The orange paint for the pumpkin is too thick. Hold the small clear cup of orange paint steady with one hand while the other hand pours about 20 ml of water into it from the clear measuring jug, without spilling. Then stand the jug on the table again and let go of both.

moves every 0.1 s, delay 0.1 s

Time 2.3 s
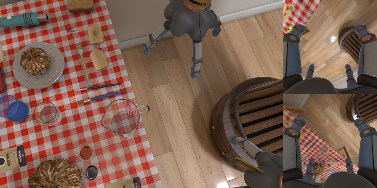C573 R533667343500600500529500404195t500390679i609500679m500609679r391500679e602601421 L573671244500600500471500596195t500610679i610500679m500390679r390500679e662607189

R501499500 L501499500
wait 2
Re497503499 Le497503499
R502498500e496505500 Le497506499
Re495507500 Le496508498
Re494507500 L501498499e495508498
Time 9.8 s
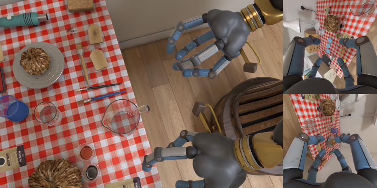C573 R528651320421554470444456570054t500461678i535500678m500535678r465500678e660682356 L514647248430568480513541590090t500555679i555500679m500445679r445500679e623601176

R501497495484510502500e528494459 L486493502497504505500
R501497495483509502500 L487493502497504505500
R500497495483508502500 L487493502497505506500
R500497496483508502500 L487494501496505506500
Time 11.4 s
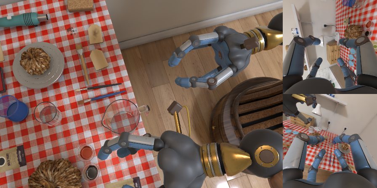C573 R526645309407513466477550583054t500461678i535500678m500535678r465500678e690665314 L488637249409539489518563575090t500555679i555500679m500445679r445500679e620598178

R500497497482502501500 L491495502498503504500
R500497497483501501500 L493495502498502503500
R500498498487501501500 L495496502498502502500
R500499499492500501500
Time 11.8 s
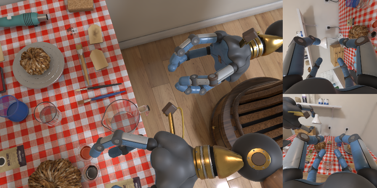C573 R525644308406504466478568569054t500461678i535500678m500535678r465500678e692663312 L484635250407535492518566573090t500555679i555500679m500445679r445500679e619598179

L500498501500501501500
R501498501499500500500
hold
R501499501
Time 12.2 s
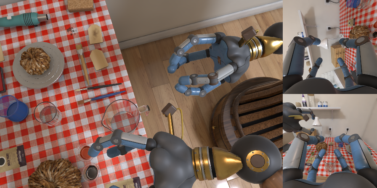C573 R525643307406503466478571567054t500461678i535500678m500535678r465500678e692663312 L484635250406534493518566573090t500555679i555500679m500445679r445500679e619598179

hold
hold
R501499502 L501499503
R502499503 L502498503
hold
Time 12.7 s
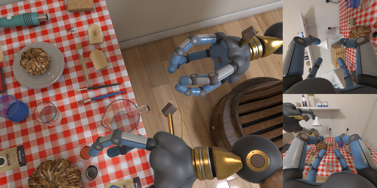C573 R525643308406503466478571567054t500461678i535500678m500535678r465500678e692663312 L484635250406534493519566573090t500555679i555500679m500445679r445500679e619598179

hold
hold
R501500501 L501500502
R501503501e497502497 L501502502e498502502
R501507501e497507497 L501506502e498506502
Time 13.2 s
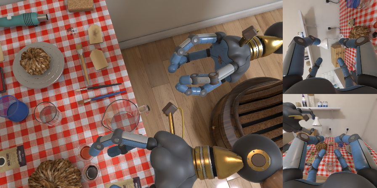C573 R525644308406503466478571567054t500461678i535500678m500535678r465500678e692663312 L484635250406534493518566573090t500555679i555500679m500445679r445500679e619599179

R501511501e497512499 L500510501e498512502
R501514502e497516500 L500514501e499516502
R500518502e497519500 L501518501e499519502
R501521502e498521501 L501521502e499522502
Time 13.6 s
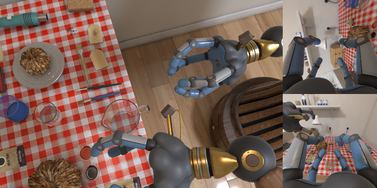C573 R525651308406503466478571567054t500461678i535500678m500535678r465500678e692670312 L484642250406534493518566573090t500555679i555500679m500445679r445500679e619605179

R501524501e499522503 L501524502e499525502
R501523501e499522502 L501523502e499524502
R501521502e498521500 L501520501e499522501
R501519502e497521499 L501518501e499520501
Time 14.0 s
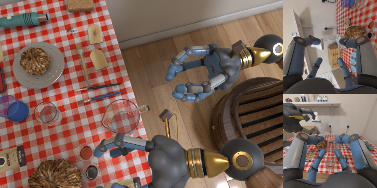C573 R525661308406503466478571567054t500461678i535500678m500535678r465500678e692679313 L484652250406534493518566573090t500555679i555500679m500445679r445500679e619615179

R501521502e497521500 L501520501e499522501
R500520501e497521499 L501520501e499521501
R500520501e497521499 L501519501e499521501
R501520502e498521500 L501520502e499521502
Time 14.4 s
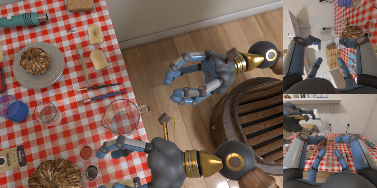C573 R525670308406503466478571567054t500461678i535500678m500535678r465500678e692688313 L484661250406534493518566573090t500555679i555500679m500445679r445500679e620624179

R501520502e498521500 L501520502e499521502
R501518501e498521499 L501518501e499520501
R501520501e498521499 L501519501e499521501
R501520501e498521499 L501519501e499521502
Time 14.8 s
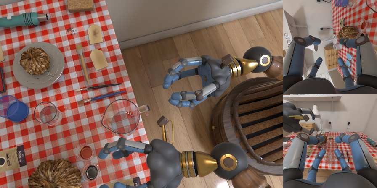C573 R525679308406503466478571567054t500461678i535500678m500535678r465500678e692697313 L484670250406534493518566573090t500555679i555500679m500445679r445500679e620633179

R501519501e497521499 L501519502e499521502
R501520501e498522500 L501520501e499521502
R501520502e498522500 L501519501e499521501
R500521502e498522500 L500520501e499522502
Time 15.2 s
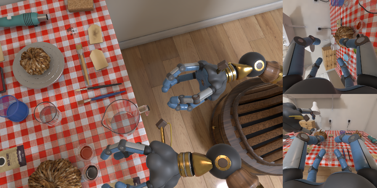C573 R525688308406503466478571567054t500461678i535500678m500535678r465500678e692706313 L484679250406534493518566573090t500555679i555500679m500445679r445500679e620642179

R500520501e497521499 L500519502e498521502
R501520501e498521499 L501520502e499521502
R501520501e498521500 L501520501e499521501
R501520501e498521500 L501520501e499522501
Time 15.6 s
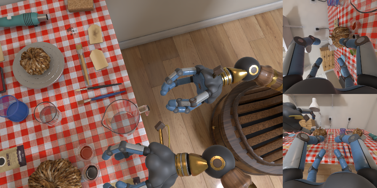C573 R525697308406503466478571567054t500461678i535500678m500535678r465500678e692715313 L484689250406534493518566573090t500555679i555500679m500445679r445500679e619651179

R501520501e498521500 L501519501e499521501
R501519501e498521499 L501519501e499521501
R501520502e498521499 L501519501e499521501
R500520502e498521499 L501519501e499521501
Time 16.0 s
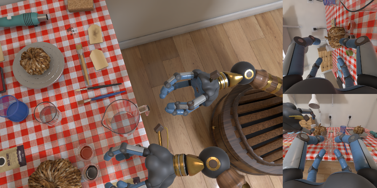C573 R525706308406503466478571567054t500461678i535500678m500535678r465500678e692724313 L484697250406534493518566573090t500555679i555500679m500445679r445500679e619660179

R500520501e498521500 L501520501e499521502
R501520501e498521500 L500519501e499521502
R501520501e498521500 L500519501e499521502
R501518501e498520499 L501518501e499520501
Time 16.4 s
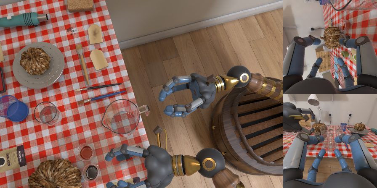C573 R525714308406503466478571567054t500461678i535500678m500535678r465500678e692731313 L484705250406534493518566573090t500555679i555500679m500445679r445500679e619667179

R501515501e497519497 L501515501e498517501
R501512501e496517496 L501511501e498514500
R500508501e497512498 L501507502
Re498505499
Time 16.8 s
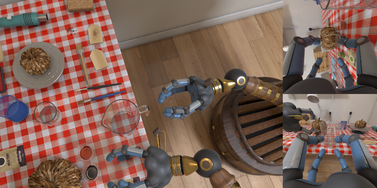C573 R525721308406503466478571567054t500461678i535500678m500535678r465500678e692740312 L484712250406534493518566573090t500555679i555500679m500445679r445500679e619675179

hold
L501500501
hold
hold
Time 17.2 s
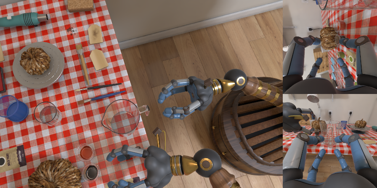C573 R525721308406503466478571567054t500461678i535500678m500535678r465500678e691740312 L484712250406534493518566573090t500555679i555500679m500445679r445500679e619675179

R497500500
R492501499i501500500m500501500r499500500
R486502497t500499501i503500501m500503501r497500501
R483502496t500498501i505500501m500505501r495500501
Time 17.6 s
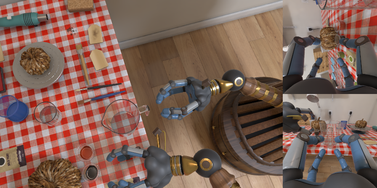C573 R522721307406503466478571567055t500461678i536500678m500536678r464500678e688741311 L484712250406534493518566573090t500555679i555500679m500445679r445500679e619675179

R482501496i505500501m500505501r495500501 L500499501
R483501495
R485500496
R489500497500499501500
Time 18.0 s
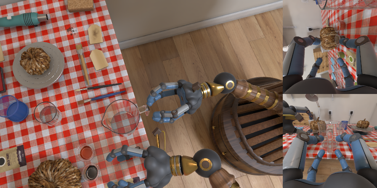C573 R514722304406503466478571567061t500459679i541500679m500541679r459500679e680742311 L484712250406534493518566573090t500555679i555500679m500445679r445500679e619675179

R493499498
R496500500
R499499500
hold
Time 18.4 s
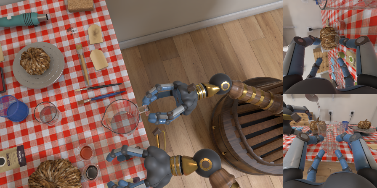C573 R511722303406502465477570567062t500459679i541500679m500541679r459500679e678743312 L484712250406534493518566573090t500555679i555500679m500445679r445500679e619675179

Rt500502500i498500500m500498500r502500500
Rt500505500i495500500m500495500r505500500
hold
Rt500505500i495500500m500495500r505500500
Rt500505500i495500500m500495500r505500500
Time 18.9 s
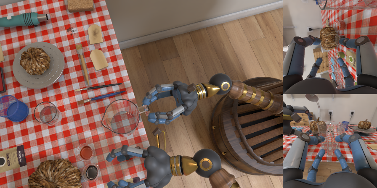C573 R511722303406502465477570567053t500464679i537500679m500537679r463500679e678743312 L484712250406534493518566573090t500555679i555500679m500445679r445500679e619675179

Ri495500500m500495500r505500500
Rt500505500i495500500m500495500r505500500
Rt500505500i495500500m500495500r505500500
Ri495500500m500495500r505500500
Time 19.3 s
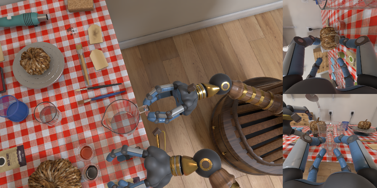C573 R511722303406502465477570567042t500469679i531500679m500531679r469500679e678743312 L484712250406534493518566573090t500555679i555500679m500445679r445500679e619675179

Rt500505500i495500500m500495500r505500500
Rt500505500i495500500m500495500r505500500
Rt500501500i499500500m500499500r501500500
R500500501t500506497i489500495m500489495r510500495
